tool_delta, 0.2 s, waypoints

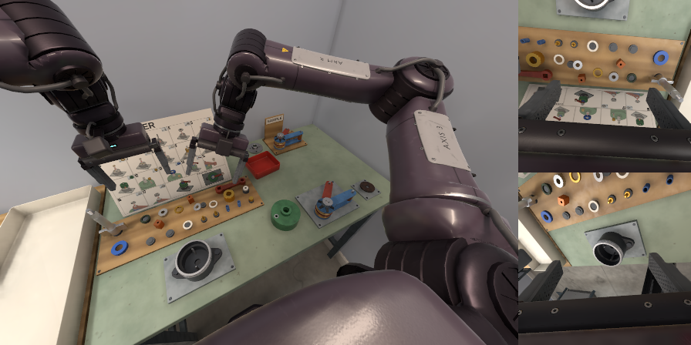R -120 333 310, -36 88 -32, 91 41 10, 110. L -284 306 277, 0 100 0, -90 0 -44, 110. Base. Camera 568, 0 73 69, 100 0 0

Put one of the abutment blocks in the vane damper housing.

R512512506486505483500 L500500500 B500500500
